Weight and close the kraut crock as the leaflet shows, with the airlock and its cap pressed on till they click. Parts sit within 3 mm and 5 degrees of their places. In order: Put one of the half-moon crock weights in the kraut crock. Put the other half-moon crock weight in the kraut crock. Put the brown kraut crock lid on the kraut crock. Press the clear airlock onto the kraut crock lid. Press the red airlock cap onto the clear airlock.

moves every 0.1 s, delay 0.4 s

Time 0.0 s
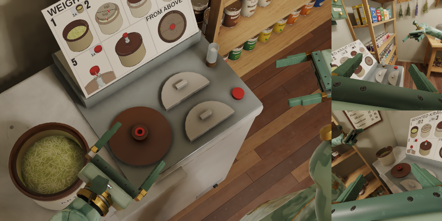C565 R573740374403521485490520598110e657751321 L490719327557513581574535443110e451702211

hold
B501496500
B505487500
B509475500
B513463500
B517454500
B520447500
B521443500
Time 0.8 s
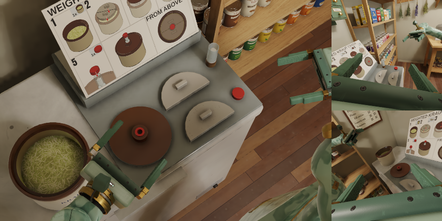C565 R574739376403522485490519598110e659751323 L492719329557512581574535443110e452702213

B521442500
B520445500
B518450500
B516458500
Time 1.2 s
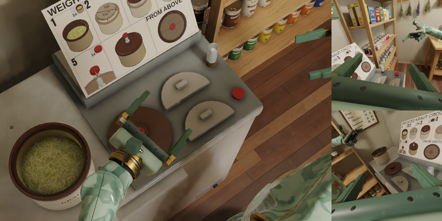C565 R589740395403521485490520598110e672751340 L507719348557513581574535443110e465702230

B512469500
B507481500
hold
hold
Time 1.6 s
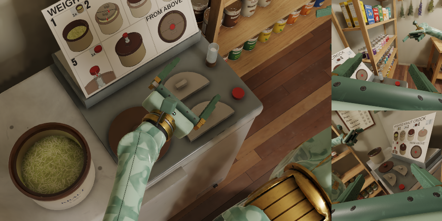C565 R605740415403521485490520597110e687751360 L522719368557513581574535443110e481702249

hold
L500500500
hold
hold
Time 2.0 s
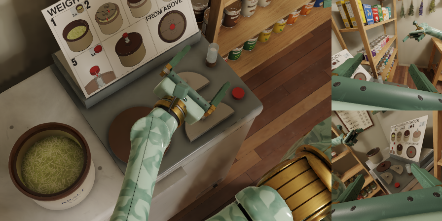C565 R609740420403521485489520597110e693751367 L526719373557513581574535443110e487702257

hold
L500502499499502501500
L502506501497504501500
L505511504494507502500e497509512
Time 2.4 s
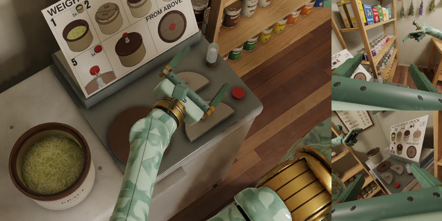C565 R609740420403521485490520597110e693751367 L526719373557513581574535443110e487702257

L507516505492511504500
L507521504491513506500
L506523503490514507500
L506523502490515507500
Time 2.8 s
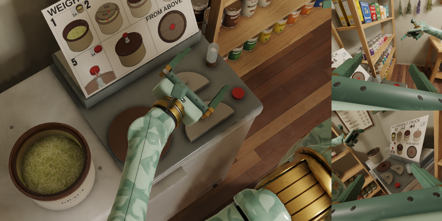C565 R608740420403521485490520597110e693751367 L527721373560516578571534438110e486702258

L506524501490515508500
L505524501490514509500
L505524501491514509500
L504524501492514510500
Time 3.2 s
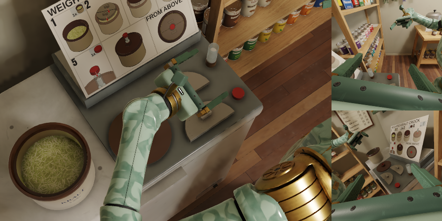C565 R608740420403521485490520598110e693751367 L530730375572531562554529421110e484708268

L504524501493514510500
L503524500494514511500
L503525500494514512500
L503525501495514512500
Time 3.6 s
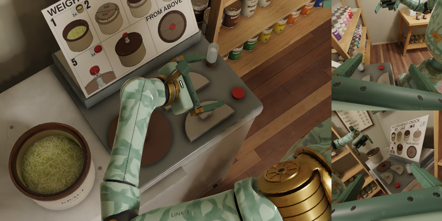C565 R608740420403521485490520598110e693751367 L532741376579548539532523408110e483713280

L502525501496514512500
L502524501496514512500
L502525501497514513500
L501525501498514513500
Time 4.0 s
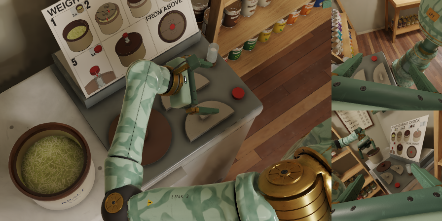C565 R608740420403521485490520598110e693751367 L533752376575563517508517402110e483716293

L500525502499514513500
L500524503500514514500
L501524502501514514500
L500524503502514513500
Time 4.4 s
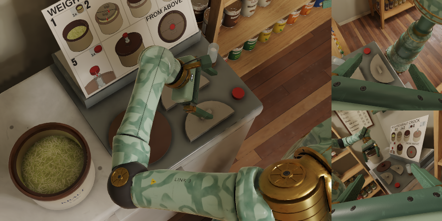C565 R608740420403521485490520597110e693751367 L534764376564577498484511402110e485717305

L500525503503514513500
L500525503505513512500
L500524504505513512500
L500524505506514512500e513513507
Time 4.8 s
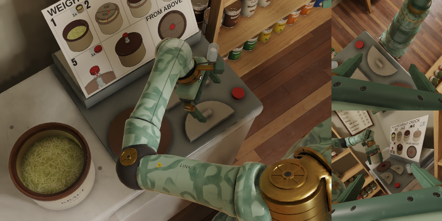C565 R608740420403521485490520597110e693751367 L534775378546588486461506408110e489719315

L500524506507514512500
L501524505508513511500
L501524506509513510500
L501522506509513509500
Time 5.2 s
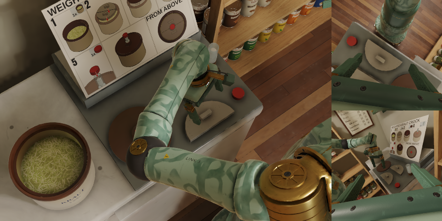C565 R608740420403521485490520597110e693751367 L533786380526595484442502418110e493722320

L501520506508511508500
L501514505506508505500
L501508502504505503500
L500503501
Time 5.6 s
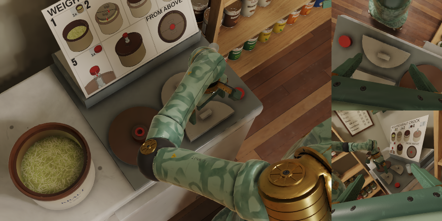C565 R608740420403521485490520597110e693751367 L534796382508599492426501432110e499728322

L500501500
L500500500501500500500
hold
hold
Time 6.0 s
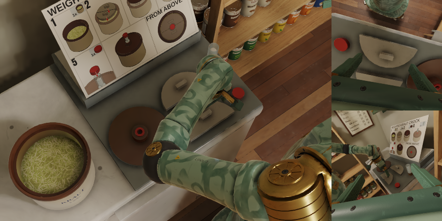C565 R608740420403521485490520597110e693751367 L534801384500600499419500441110e502732321

L500505499500501500471
L500510499500501500460
L500511500500501500464
L500509500500501500500
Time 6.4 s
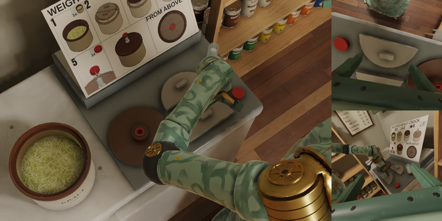C565 R608740420403521485490520597110e693751367 L534802384500600500419500441110e501732321

L500506499500501500500
hold
L500500500
hold
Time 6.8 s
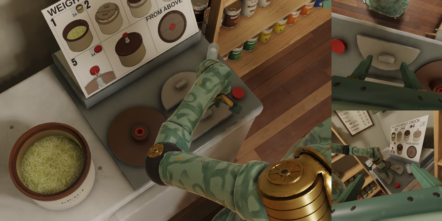C565 R608740420403521485490520597110e693751367 L534806384500600500419500442066e503733321

L500501500
L501506500
L501511500
L500513500
L500511500
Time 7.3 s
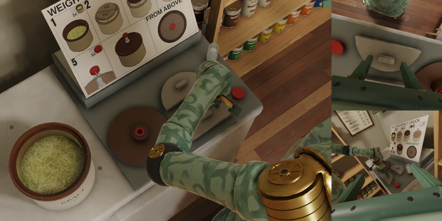C565 R608740420403521485490520597110e693751367 L534807384500600500418500442066e503734321

L500507500
hold
hold
L500499500500500500460
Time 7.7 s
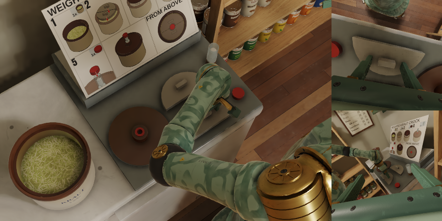C565 R608740420403521485490520597110e693751367 L534812384500600500418500443066e505736321

L500499500500500500460
L500499500500500500460
L500500500500500500490
L500500500500500500490
